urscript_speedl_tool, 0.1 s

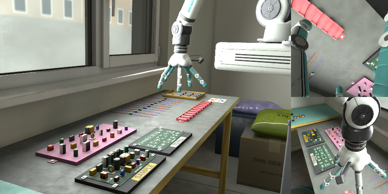R 158 195 1324, 0 100 0, -67 0 -74, 158, tips 0 -90 147, 113 -37 129, 53 73 147, -53 73 147, -113 -37 129. Camera 348, 1 18 98, 100 -3 0

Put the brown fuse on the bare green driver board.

speedl(in_tool([-0.009, 0.010, 0.000, 0.01, 0.02, 0.09]), a=5)
rq_move(10)
set_thumb([0.000, 0.034, 0.001])
set_index([0.000, 0.000, 0.000])
set_middle([-0.020, -0.030, 0.000])
set_ring([0.020, -0.030, 0.000])
set_little([0.000, 0.000, 0.000])
